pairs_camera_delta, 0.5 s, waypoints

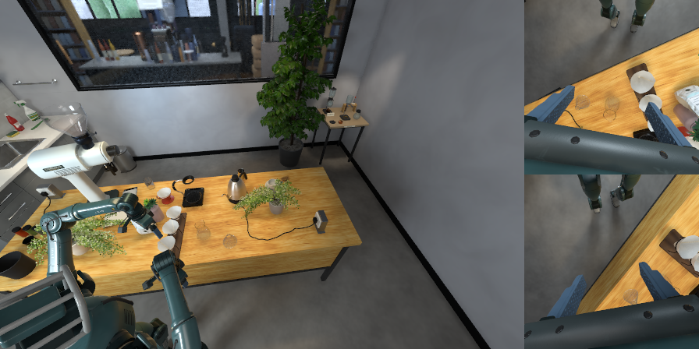R -359 441 821, -10 67 73, -83 -46 31, 82. L -526 270 923, 11 75 65, -85 -27 45, 110. Base. Camera 1274, 0 -71 -70

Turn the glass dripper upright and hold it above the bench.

R: position x=+11 y=+2 z=+107 rotation rx=+9.1 ry=-9.4 rz=+29.1 grip=-22 | L: position x=+61 y=+21 z=+19 rotation rx=-19.2 ry=+16.7 rz=-19.9
